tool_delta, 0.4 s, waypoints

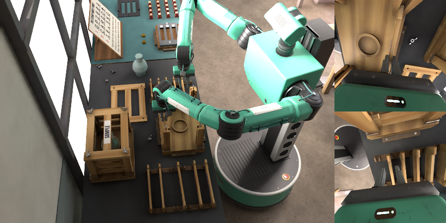R 69 1390 1320, 2 99 -14, -100 1 -9, 28. L -37 1367 1071, 0 100 -1, -100 0 -10, 8. Base. Camera 1472, -1 77 63, 100 2 0

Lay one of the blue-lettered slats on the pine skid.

R494500533500500501500 L499500530500499500492 B500500500
